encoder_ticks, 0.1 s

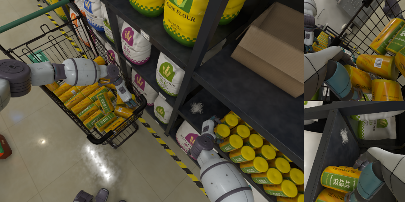R joints 68 60 -87 96 -5 -52 36, 744 -468 812, 37 -71 -60, 88 47 -2, 80, tips 22 8 154, 30 108 154, 6 108 154. L joints 83 29 -105 58 137 -53 -122, 732 112 707, 20 -17 -97, 50 86 -5, 58, tips 22 -17 153, 30 -95 155, 6 -96 154. Torso joints 528. Base. Camera 349 -226 1675, 42 19 -89, 44 -90 2
2823,2729,1060,3139,1988,1452,2457,80,22,8,154,30,108,154,6,108,154,2991,2375,848,2707,3611,1444,656,58,22,-17,153,30,-95,155,6,-96,154,528,0,0,2048

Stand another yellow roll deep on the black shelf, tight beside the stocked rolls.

2826,2735,1063,3215,2001,1385,2440,80,21,7,154,30,109,154,6,109,154,2994,2379,847,2714,3610,1445,659,41,23,-37,150,29,-82,153,6,-89,152,528,0,0,2048
